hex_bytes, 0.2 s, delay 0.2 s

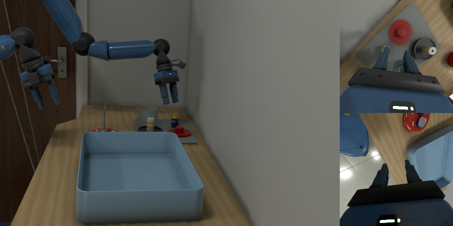R -387 378 1440, 34 94 1, 94 -34 -3, 46. L 25 433 1783, 23 94 -26, -72 -1 -69, 41. Base. Camera 561, 1 26 96, 100 -5 0

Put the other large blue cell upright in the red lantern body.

80080080080080080082A7FC7B38268138047DE77C800800800
